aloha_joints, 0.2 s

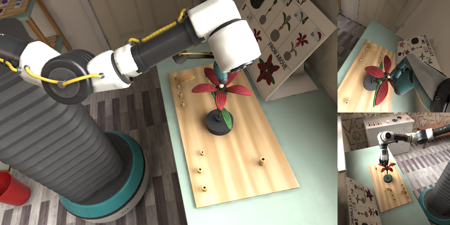R joints 44 45 55 67 -93 -67, 507 -521 225, 0 0 -100, 66 75 0, 0, tips 21 44 80, 17 47 124, 6 43 74, -10 40 66, -22 39 60. Torso joints 448. Base. Camera 201 -842 712, 23 55 -80, 81 -57 -16
[0.776, 0.784, 0.963, 1.169, -1.632, -1.175, 0.00, 0.021, 0.044, 0.080, 0.017, 0.047, 0.124, 0.006, 0.043, 0.074, -0.010, 0.040, 0.066, -0.022, 0.039, 0.060, 0.448, 0.000, 0.000, 0.000]

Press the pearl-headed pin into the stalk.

[0.770, 0.782, 0.965, 1.169, -1.625, -1.174, 0.00, 0.021, 0.044, 0.080, 0.017, 0.049, 0.125, 0.006, 0.043, 0.074, -0.010, 0.040, 0.066, -0.022, 0.039, 0.060, 0.448, 0.000, 0.000, 0.000]
